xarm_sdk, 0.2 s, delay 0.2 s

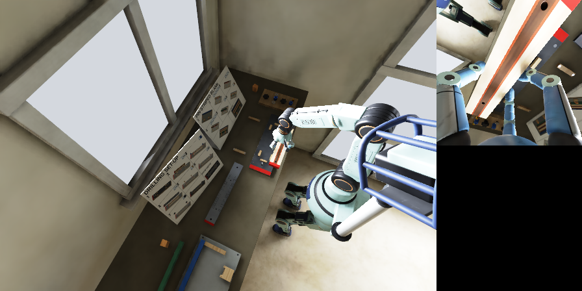R 311 -82 140, -1 0 -100, 100 0 -1, 52, tips 0 -52 147, 18 14 144, -23 14 144. Base. Camera 330 577 1238, 22 -42 -88, -90 -43 -3
arm.set_servo_cartesian([311.0, -81.8, 139.6, -179.2, 0.3, 90.1])
arm.set_gripper_position(309)
arm.move_thumb(0.0, -52.2, 146.6)
arm.move_index(17.9, 13.9, 144.2)
arm.move_middle(-22.9, 13.8, 144.2)
base.move(0.0, 0.0, 0.0)

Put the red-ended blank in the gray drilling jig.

arm.set_servo_cartesian([310.5, -81.4, 140.4, -179.2, 0.3, 90.1])
arm.set_gripper_position(217)
arm.move_thumb(0.0, -29.2, 143.5)
arm.move_index(19.8, -0.1, 141.5)
arm.move_middle(-24.9, 2.4, 142.3)
base.move(-7.7, -37.9, -0.1)
